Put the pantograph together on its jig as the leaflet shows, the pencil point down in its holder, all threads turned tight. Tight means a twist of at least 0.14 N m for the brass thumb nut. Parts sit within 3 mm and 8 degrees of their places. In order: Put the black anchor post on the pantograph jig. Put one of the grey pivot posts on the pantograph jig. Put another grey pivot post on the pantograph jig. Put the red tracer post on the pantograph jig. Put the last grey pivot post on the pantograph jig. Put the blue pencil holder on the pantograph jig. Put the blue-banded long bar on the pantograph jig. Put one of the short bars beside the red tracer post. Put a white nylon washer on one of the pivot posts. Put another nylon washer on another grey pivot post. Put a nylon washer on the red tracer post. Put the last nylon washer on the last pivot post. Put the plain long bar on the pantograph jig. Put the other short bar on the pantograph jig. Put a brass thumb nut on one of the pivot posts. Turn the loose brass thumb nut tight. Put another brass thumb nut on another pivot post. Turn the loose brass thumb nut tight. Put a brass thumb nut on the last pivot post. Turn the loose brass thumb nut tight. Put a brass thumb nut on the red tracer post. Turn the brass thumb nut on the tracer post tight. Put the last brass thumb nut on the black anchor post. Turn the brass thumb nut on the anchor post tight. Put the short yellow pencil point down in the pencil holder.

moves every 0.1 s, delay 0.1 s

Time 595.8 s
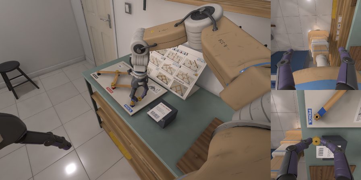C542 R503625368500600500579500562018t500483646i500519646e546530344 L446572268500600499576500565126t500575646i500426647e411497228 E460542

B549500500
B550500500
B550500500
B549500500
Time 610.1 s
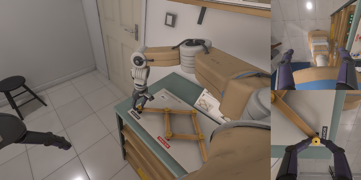C542 R504643368500600500412500453019t500482646i500518647e546552344 L446572268500600499576500565126t500575646i500426647e411497228 E460542

R500498498500559500500e496501500
R500498498500559500500
R500498498500561500500e496501500
R500499498500559500500e496500500
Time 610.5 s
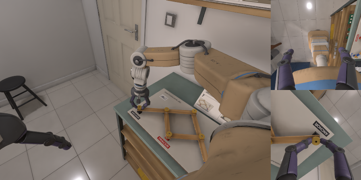C542 R504643368500600500407500536019t500482646i500518647e546553344 L446572268500600499576500565126t500575646i500426647e410497228 E460542

R500498499500560500500e496499500
R500498499501559500500
R500499498501559500500
R500499498500556500500
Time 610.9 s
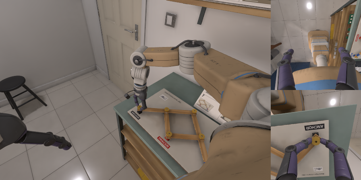C542 R504643368500600500468500595019t500482646i500518647e546554343 L446572268500600499576500565126t500575646i500426647e411497228 E460542

R501498498500535500500
hold
hold
hold
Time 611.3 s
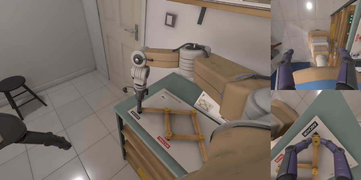C542 R504643368500600500509500600019t500482646i500518647e546556343 L446572268500600499576500565126t500575646i500426647e411497228 E460542

Rt500503499i500495498
Rt500499500i500499500
Rt500498500i500502500
Rt500496500i500504500
R500498498500501500500t500495500i500506500
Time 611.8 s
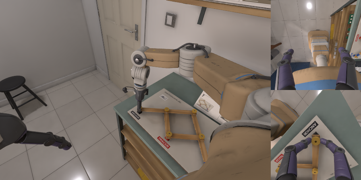C542 R504643368500600500508500600024t500479646i500520647e546556343 L446572268500600499576500565126t500575646i500426647e411497228 E460542

Rt500495500
Rt500497500
Rt500499500i500501500
R500499498500487500500
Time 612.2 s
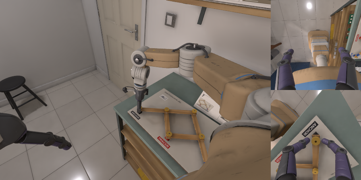C542 R504643368500600500509500600033t500475646i500525647e546556343 L446572268500600499576500565126t500575646i500426647e411497228 E460542

R500499498501463500500e498493501
R500498498501446501500
R500497498500441500500
R500498499500439500500
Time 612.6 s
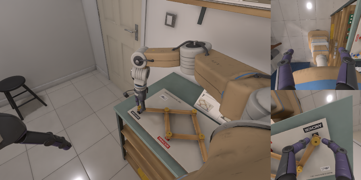C542 R504643368500600500445500584033t500475646i500525647e546553344 L446572268500600499576500565126t500575646i500426647e411497228 E460542

R500498499500439500500
R500498498500440500500
R500498498500440500500e494490501
R500498498500440500500
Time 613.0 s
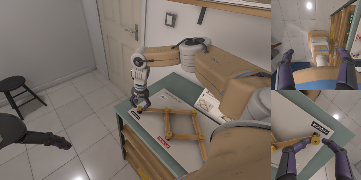C542 R504643368500600500401500512033t500475646i500525647e546550344 L446572268500600499576500565126t500575646i500426647e411497228 E460542

R500498498500438500500
R500498498500439500500
R500498498501440500500
R500498498501440500500e492489501
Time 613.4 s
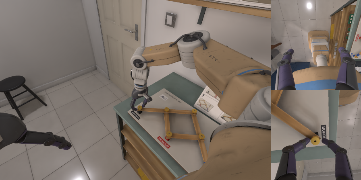C542 R504643368500600500428500430033t500475646i500525647e545546344 L446572268500600499576500565126t500575646i500426647e411497228 E460542

R501498498500440500500
R500497499500439500500
R500498498501438500500
R500498498501439500500e496498500
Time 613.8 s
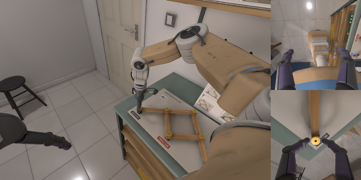C542 R504643368500600500507500400033t500475646i500525647e543542344 L446572268500600499576500565126t500575646i500426647e411497228 E460542

R501498498500439500500e498502500
R501499499500440500500e498504500
R500499499501440500500e498503500
R500498499501439500500
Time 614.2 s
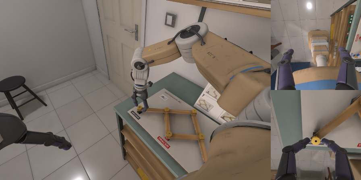C542 R504643368500600500581500442033t500475646i500525647e543542344 L446572268500600499576500565126t500575646i500426647e411497228 E460542

R500498498500438500500e497501499
R500497498500440500500
R501498498500440500500e497502501
R500498499501452500500t500505500i500494500
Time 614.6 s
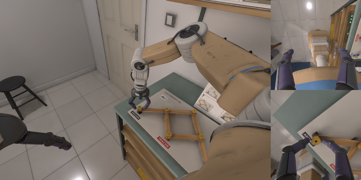C542 R504643368500600500596500526033t500475646i500525647e542541344 L446573268500600499576500565126t500575646i500426647e411497228 E460542

R501499499501476500500
Rt500505500i500494500
R500498498i500497499
R499498498500500500500t500505498i500492497
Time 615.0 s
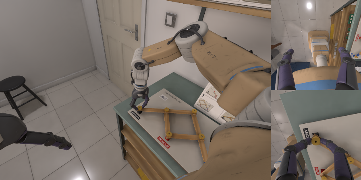C542 R504643368500600500589500546023t500480646i500519647e543541344 L446573268500600499576500565126t500575646i500426647e411497228 E460542

Rt500507497i500489496
R500498498500513500500i500490497
R500498498500537500500t500506498
R501498498500554500500
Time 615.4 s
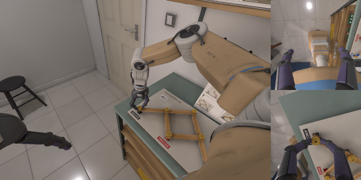C542 R504643368500600500597500524020t500481645i500518646e543542344 L446573268500600499576500565126t500575646i500426647e411497228 E460542

R501498498500560500500
R500498498500562500500
R500498498500560500500
R500498499500561500500
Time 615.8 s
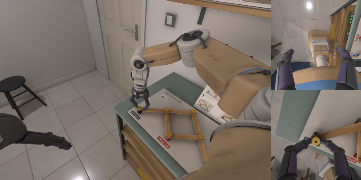C542 R504643368500600500581500442020t500481646i500518646e545547344 L446573268500600499576500565126t500575646i500426647e410497228 E460542

R500498498500562500500
R500498498500562500500
R500498498500561500500
R500498498500562500500
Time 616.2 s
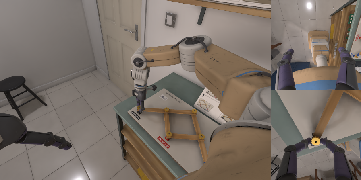C542 R504643368500600500506500400020t500481646i500518646e546551344 L446573268500600499576500565126t500575646i500426647e410497228 E460542

R500498498500562500500
R500499498500562500500e497504499
R500499498500560500500
R499498498500560500500e495500500
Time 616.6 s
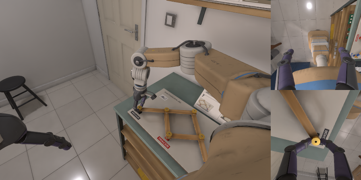C542 R504644368500600500426500432020t500481646i500518646e546553344 L446573268500600499576500565126t500575646i500426647e410497228 E460542

R500498498500561500500
R500498499500561500500e496499500
R500498498500561500500
R499497498500560501500e497498501
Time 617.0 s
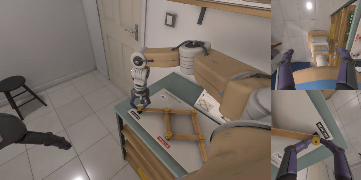C542 R504643368500600500401500514020t500481646i500518646e546553344 L446572268500600499576500565126t500575646i500426647e410497228 E460542

R500498498500562501500
R500498499500560500500e497501499
R501499498500562500500
R500498498500562500500
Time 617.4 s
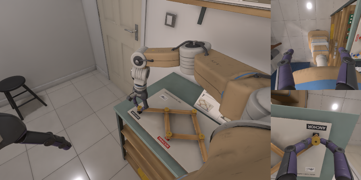C542 R504644368500600500449500586020t500481646i500518646e546554343 L446573268500600499576500565126t500575646i500426647e410497228 E460542

R501498498500561500500e498506499
R500498499500549500500
R500498498501525500500
hold
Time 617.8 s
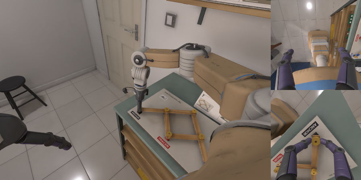C542 R504644368500600500511500599020t500481646i500518646e547556343 L446573268500600499576500565126t500575646i500426647e410497228 E460542

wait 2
Rt500503499i500495498
Rt500501500i500499500
Rt500498500i500502500
Rt500496500i500504500
Rt500496500i500504500
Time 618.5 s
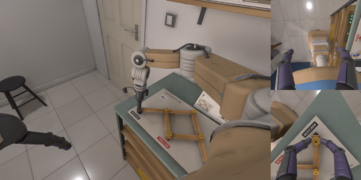C542 R504644368500600500511500599023t500479646i500520647e547556343 L446573268500600499576500565126t500575646i500426647e410497228 E460542

hold
Ri500503500
Rt500499500
R500498499500487500500
R500498499500464500500t500499500
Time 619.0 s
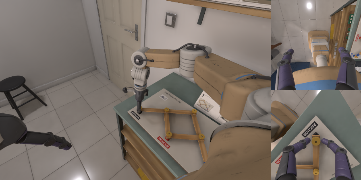C542 R504644368500600500510500600032t500476646i500524647e547556343 L446573268500600499576500565126t500575646i500426647e410497228 E460542

R500498498500447500500
R501498498500441500500
R500498498500439500500e494491502
R500498498500439500500
